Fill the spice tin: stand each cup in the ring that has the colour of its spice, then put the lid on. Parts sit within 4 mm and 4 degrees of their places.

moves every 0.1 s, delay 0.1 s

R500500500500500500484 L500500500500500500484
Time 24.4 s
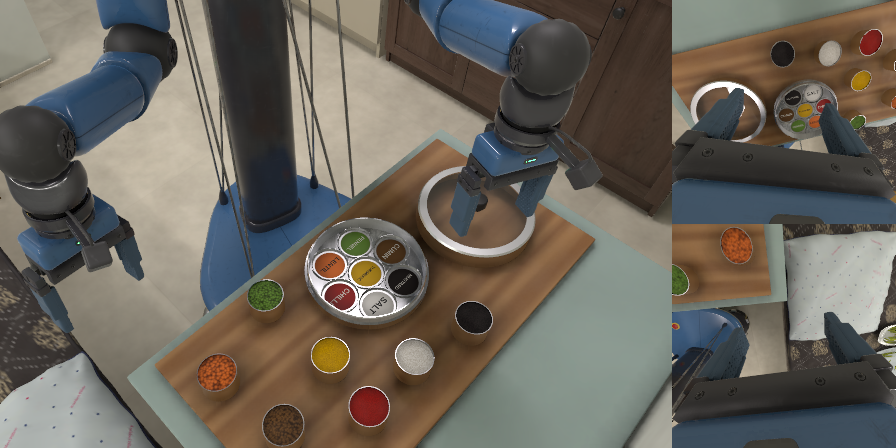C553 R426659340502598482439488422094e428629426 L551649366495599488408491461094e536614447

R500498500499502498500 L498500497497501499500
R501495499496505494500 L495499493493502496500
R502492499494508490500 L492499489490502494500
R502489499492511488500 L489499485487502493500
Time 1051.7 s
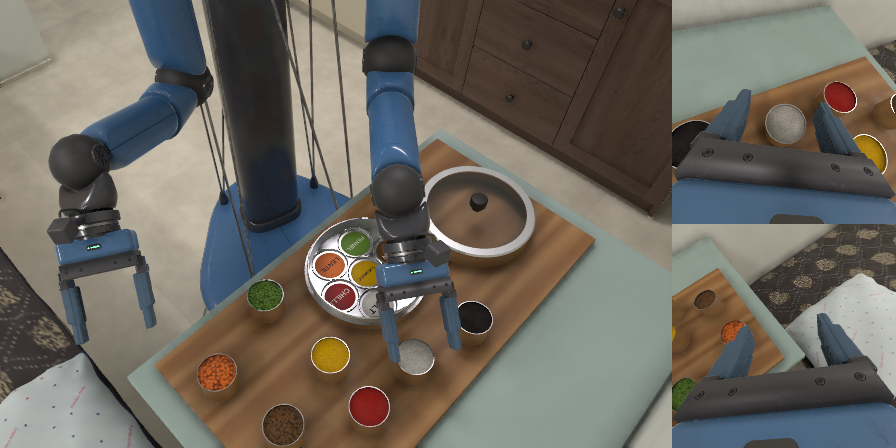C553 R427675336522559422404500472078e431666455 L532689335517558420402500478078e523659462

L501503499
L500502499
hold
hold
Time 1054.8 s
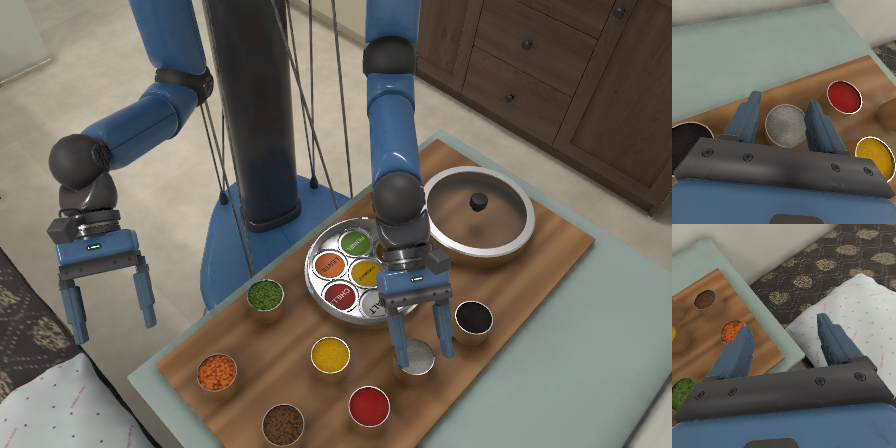C553 R427675336522559422404500472078e431666455 L532691334518558420402500478048e523659461

hold
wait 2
L500492500
L500484501500500499533
L499478504
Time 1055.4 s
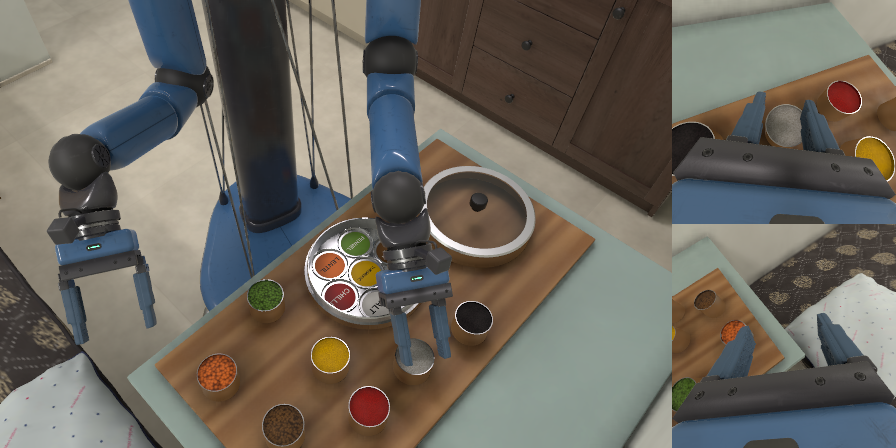C553 R427675336522559422404500472078e431666455 L532691335518558420402500478045e523659461

L498478507500500500500
L498489508
L499501507
L500504503
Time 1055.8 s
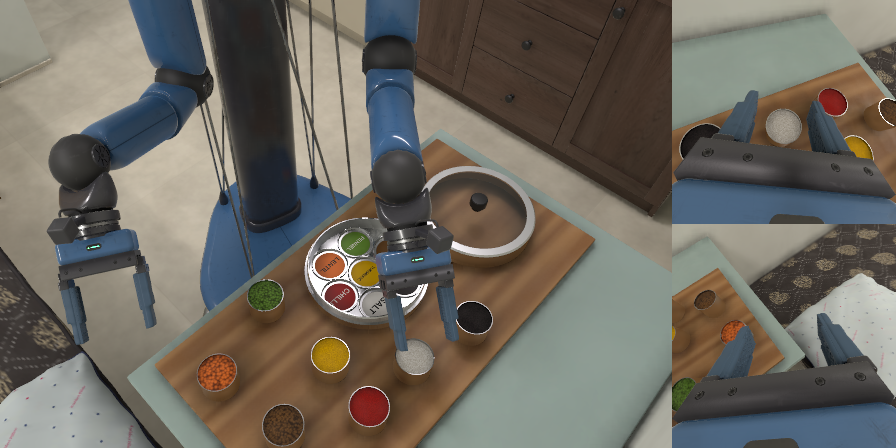C553 R427675336522559422404500472078e431666455 L531682337518558420402500478069e523659463

L500502501
hold
hold
L500506497
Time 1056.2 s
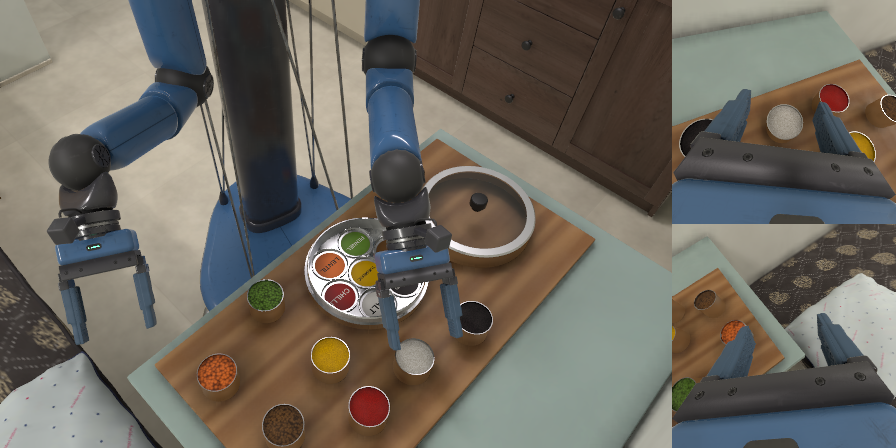C553 R427675336522559422404500472078e431666455 L531684338518558420402500478078e523660464

L501512494
L501514493
L501513494
L501509496
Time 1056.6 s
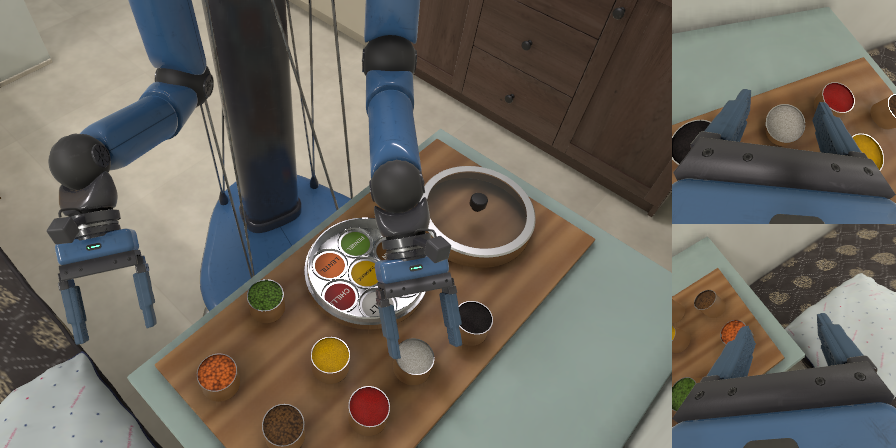C553 R427675336522559422404500472078e431666455 L531688336518558420402500478078e523659462

L501505498500500500467
L500503499
L500502499
hold
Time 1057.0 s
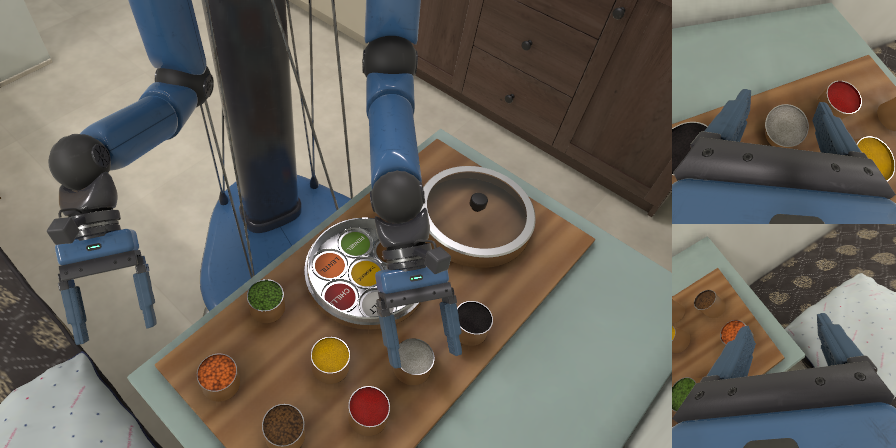C553 R427675336522559422404500472078e431666455 L532691335518558421402500478078e523659461

hold
hold
hold
hold
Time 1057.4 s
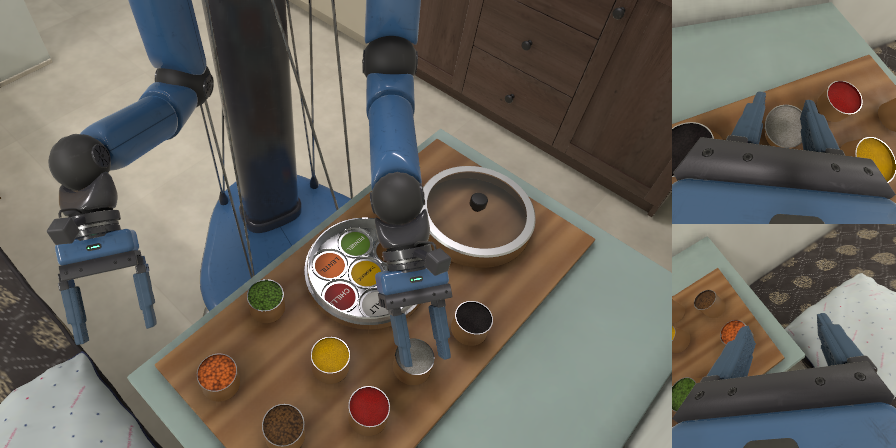C553 R427675336522559422404500472078e431666455 L532691334518558420402500478045e523659461

hold
L500492500
L500484501500500500533
L499478505
L499478508
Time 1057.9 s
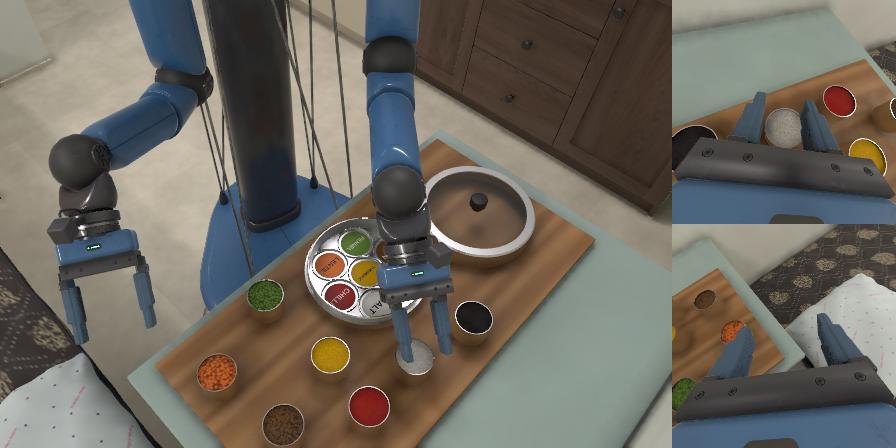C553 R427675336522559422404500472078e431666455 L532687335518558420402500478045e523659461

L499489508
L499501506
L499505503
hold
